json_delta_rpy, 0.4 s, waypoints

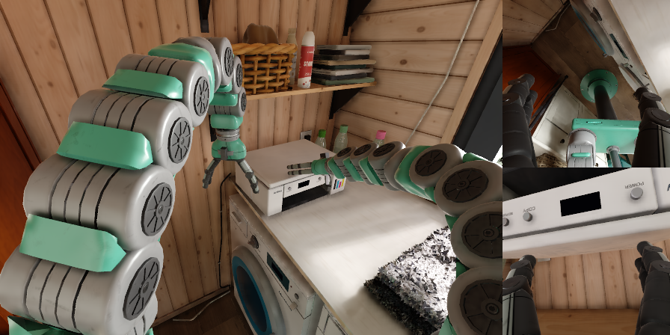R 845 -4 190, 71 49 -50, -54 84 6, 126, tips 0 -76 145, 12 73 147, -12 74 147. L 559 214 256, 0 0 -100, 0 -100 0, 126, tips 0 75 145, 12 -74 147, -12 -74 147. Camera 38 22 614, 85 21 -48, 24 -97 0

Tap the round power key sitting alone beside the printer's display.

{"right": {"position": {"x": -45.4, "y": -38.9, "z": -34.7}, "rotation": {"roll": -1.5, "pitch": -0.7, "yaw": -2.4}, "thumb": {"thumb_x": 0.0, "thumb_y": 1.3, "thumb_z": 0.3}, "index": {"index_x": 0.0, "index_y": 0.6, "index_z": -0.5}}, "left": {"position": {"x": -0.1, "y": 0.1, "z": -0.1}}}
